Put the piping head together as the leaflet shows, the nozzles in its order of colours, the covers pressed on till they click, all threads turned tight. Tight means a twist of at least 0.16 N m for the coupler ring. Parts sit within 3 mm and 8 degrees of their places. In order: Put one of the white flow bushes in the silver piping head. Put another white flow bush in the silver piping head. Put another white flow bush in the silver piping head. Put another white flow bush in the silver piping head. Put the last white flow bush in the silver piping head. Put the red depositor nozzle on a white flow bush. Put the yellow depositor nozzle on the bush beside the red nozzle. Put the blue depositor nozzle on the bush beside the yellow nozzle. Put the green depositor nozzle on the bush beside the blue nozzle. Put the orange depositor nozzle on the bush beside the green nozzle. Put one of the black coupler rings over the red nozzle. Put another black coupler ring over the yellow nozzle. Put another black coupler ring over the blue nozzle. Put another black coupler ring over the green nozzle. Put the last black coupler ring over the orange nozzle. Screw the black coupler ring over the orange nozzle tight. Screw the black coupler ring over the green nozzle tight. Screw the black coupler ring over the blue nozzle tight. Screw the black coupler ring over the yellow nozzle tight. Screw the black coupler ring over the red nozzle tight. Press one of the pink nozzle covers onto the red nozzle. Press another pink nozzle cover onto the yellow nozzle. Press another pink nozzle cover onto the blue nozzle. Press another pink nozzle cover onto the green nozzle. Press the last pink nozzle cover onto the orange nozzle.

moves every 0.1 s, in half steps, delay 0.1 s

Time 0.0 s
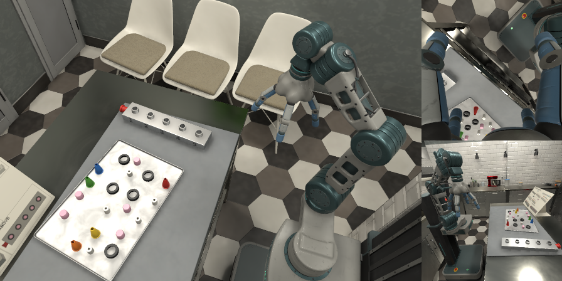C553 R566669409500600500470500405161t500407658i593500658m500593658r407500658e608640365

hold
R500494500
R500480500e500482500
R500464500e500464500
R500454500e498456501
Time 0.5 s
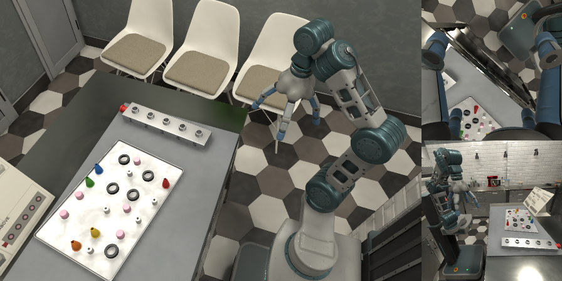C553 R566667409500600500470500405161t500407658i593500658m500593658r407500658e608639365

R500452500e497458502
R500458500e498458501
R500470500e505460497
R500486500e505476497
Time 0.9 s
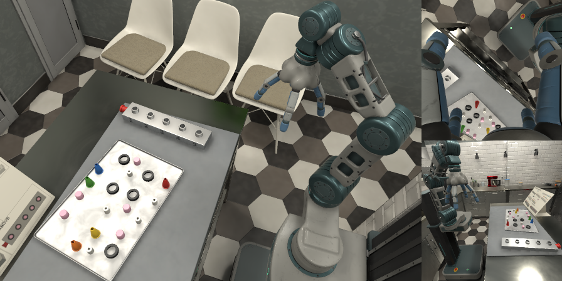C553 R566656409500600500470500405161t500407658i593500658m500593658r407500658e608630365

hold
hold
hold
hold
B499500499
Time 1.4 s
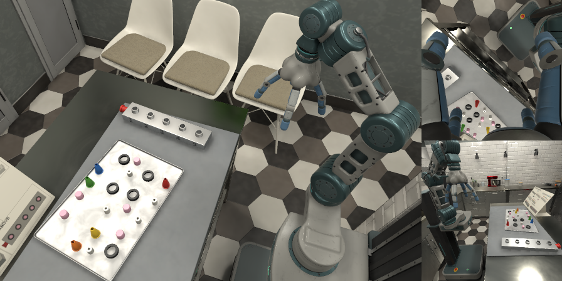C553 R566655409500600500470500405161t500407658i593500658m500593658r407500658e608627365

B492500489
B480501471
B469501454
B463502448
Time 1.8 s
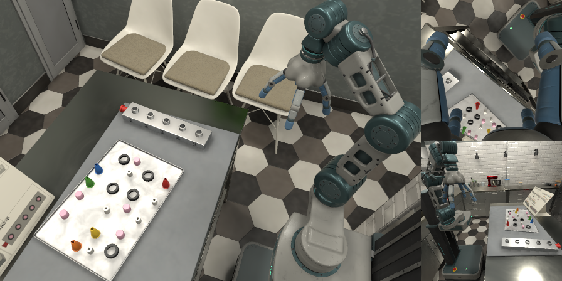C553 R572655410501600500466500406161t500407658i593500658m500593658r407500658e614627363

R502498499 B464502450
B472501461
B485500481
R493502501 B496500494
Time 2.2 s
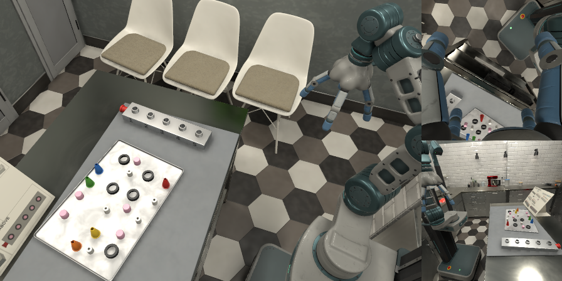C553 R601655408500600500452500412161t500407658i593500658m500593658r407500658e634627356

B500500495
B501500493
B500500494
hold
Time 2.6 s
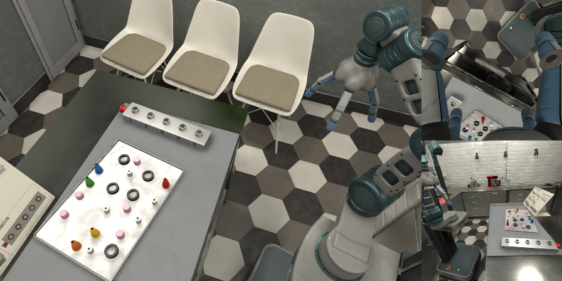C553 R603655408500600500451500413161t500407658i593500658m500593658r407500658e635627355

B500500497
B501500496
B501500494
B500500493
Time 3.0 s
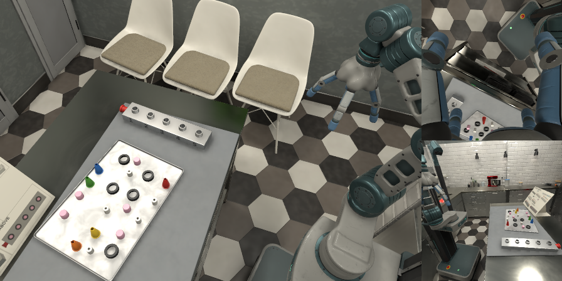C553 R604655408500600500450500414161t500407658i593500658m500593658r407500658e636627355

B500500491
B500500490
B500500489
B500500489
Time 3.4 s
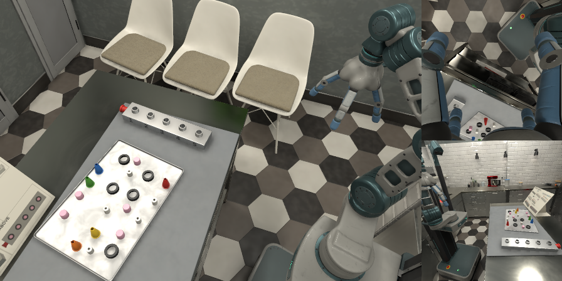C553 R606655409500600500448500415161t500407658i593500658m500593658r407500658e637627355

B500500487
B500500486
B500500485
B500500485
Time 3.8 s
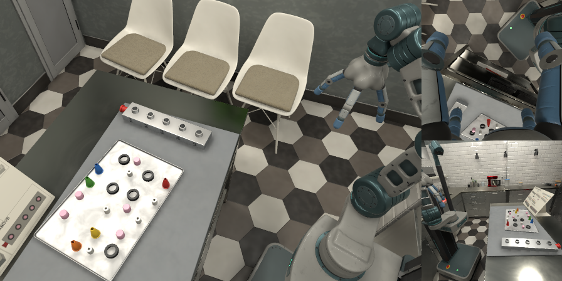C553 R609655410500600500445500417161t500407658i593500658m500593658r407500658e638627355

B501500484
B501500483
B500500483
B500500483
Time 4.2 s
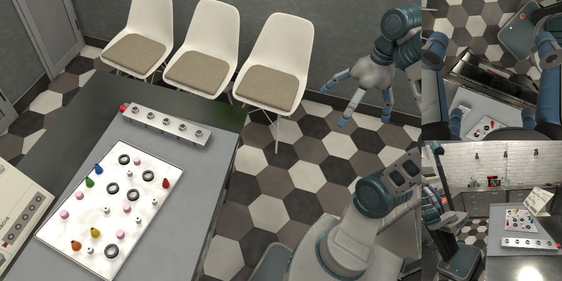C553 R614655411500600500440500420161t500407658i593500658m500593658r407500658e640627354

B500500483
B500500483
B500500483
B500500483
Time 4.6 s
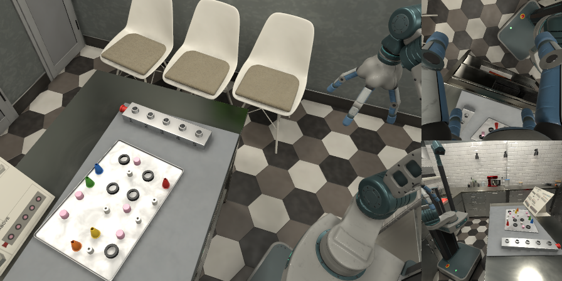C553 R619655411500600500436500423161t500407658i593500658m500593658r407500658e642627353

B501500484
B501500485
B500500485
B500500486
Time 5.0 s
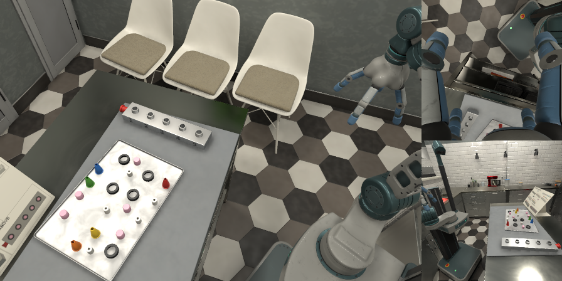C553 R624655411500600500432500427161t500407658i593500658m500593658r407500658e643627353

B500500487
B500500488
B500500489
B500500490
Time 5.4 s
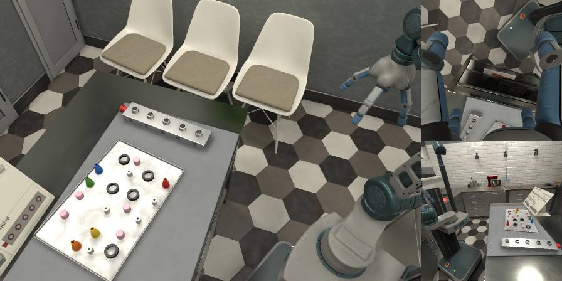C553 R628655411500600500429500430161t500407658i593500658m500593658r407500658e645627352

B500500491
B500500493
B500500494
B500500495
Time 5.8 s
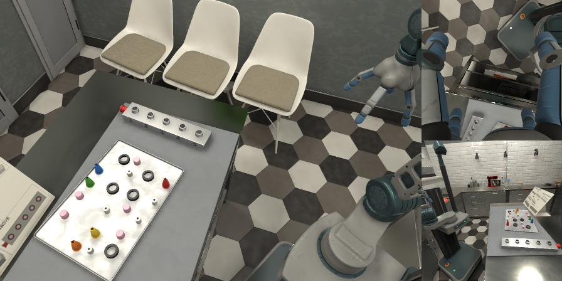C553 R630655411500600500427500431161t500407658i593500658m500593658r407500658e646627351

hold
B500500499
hold
hold
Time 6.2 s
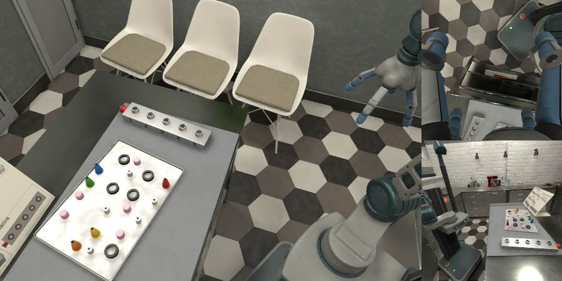C553 R631655411500600500426500432161t500407658i593500658m500593658r407500658e646627351

hold
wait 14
B500500499
B502500490
B506500476
